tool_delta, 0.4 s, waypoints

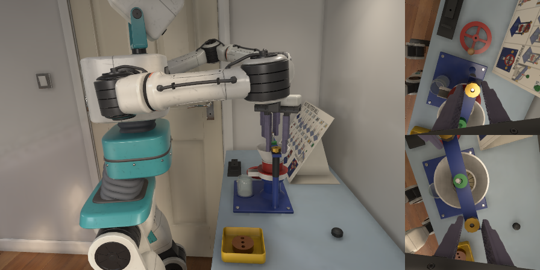R 216 279 794, 0 100 0, 86 0 -50, 38. L 237 277 964, 0 100 1, 94 0 33, 37. Base. Camera 495, -2 27 96, 100 6 0

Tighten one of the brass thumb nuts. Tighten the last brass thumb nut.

R500499500500500498462 L500499500500500498463
